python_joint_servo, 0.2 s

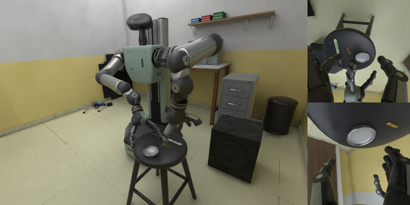R joints 71 -19 -92 66 -38 -29 13, 489 389 520, 33 62 -71, -80 58 13, 117, tips 0 -67 146, 23 68 147, 0 68 147, -23 68 147. L joints 129 70 -140 85 -80 26 -80, 458 520 582, -7 -21 -98, 100 -1 -7, 86, tips 0 56 146, 23 -102 129, 0 -47 147, -23 -102 129. Torso joints 354. Camera 905 801 933, -71 -61 -35, -63 77 -5
right.servo_j([1.233, -0.326, -1.605, 1.157, -0.666, -0.507, 0.226])
right.gripper.move(0.117)
right.move_thumb(0.000, -0.067, 0.146)
right.move_index(0.023, 0.068, 0.147)
right.move_middle(0.000, 0.068, 0.147)
right.move_ring(-0.023, 0.068, 0.147)
left.servo_j([2.247, 1.219, -2.444, 1.478, -1.396, 0.451, -1.403])
left.gripper.move(0.086)
left.move_thumb(0.000, 0.056, 0.146)
left.move_index(0.023, -0.102, 0.129)
left.move_middle(0.000, -0.047, 0.147)
left.move_ring(-0.023, -0.102, 0.129)
torso.move(0.354)

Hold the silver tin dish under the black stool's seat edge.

right.gripper.move(0.121)
right.move_thumb(0.000, -0.070, 0.145)
right.move_index(0.023, 0.069, 0.146)
right.move_middle(0.000, 0.069, 0.146)
right.move_ring(-0.023, 0.069, 0.146)
left.gripper.move(0.068)
left.move_thumb(0.000, 0.048, 0.145)
left.move_middle(0.000, -0.036, 0.136)
